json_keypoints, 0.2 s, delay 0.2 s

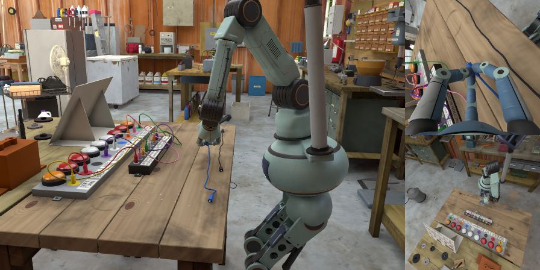R 299 34 59, 11 -73 -68, -17 66 -73, 1, tips 0 -5 142, 11 1 144, -10 2 144. Base. Camera 200 1369 464, 9 -96 -27, -100 -9 1
{"arm": {"points": [285.5, 121.1, 140.0, 301.0, 27.0, 66.3, 297.5, 40.9, 50.9], "thumb": [0.0, -5.0, 141.7], "index": [10.6, 1.1, 144.1], "middle": [-9.7, 2.0, 143.8]}, "base": [0.0, 0.0, 0.000]}

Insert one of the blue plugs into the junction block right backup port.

{"arm": {"points": [382.8, 72.3, 216.4, 360.7, -10.9, 129.8, 359.9, 27.0, 105.3], "thumb": [0.0, 12.8, 129.1], "index": [-21.2, -11.8, 117.6], "middle": [21.4, -12.4, 117.5]}, "base": [0.0, 0.1, 0.000]}
